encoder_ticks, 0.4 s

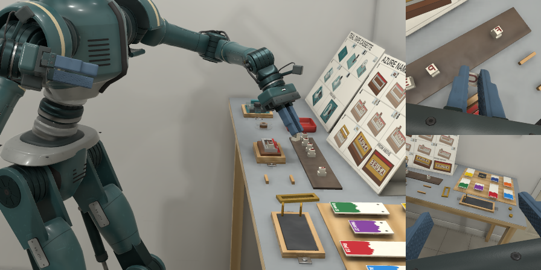R joints -9 32 73 142 -73 90 -38, 290 -345 315, 82 53 -24, 57 -72 39, 110. L joints 54 61 -61 112 -126 59 32, 533 242 94, 59 -21 -78, -34 -94 -1, 13. Torso joints 411. Base. Camera 930 -1292 554, -38 88 -29, 91 40 3
1951,2411,2878,3661,1222,3074,1618,110,2661,2739,1353,3325,611,2720,2407,13,411,0,0,2048

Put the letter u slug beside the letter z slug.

1951,2411,2878,3661,1221,3074,1619,110,2620,2895,1368,3307,1080,2618,1737,9,411,0,0,2048
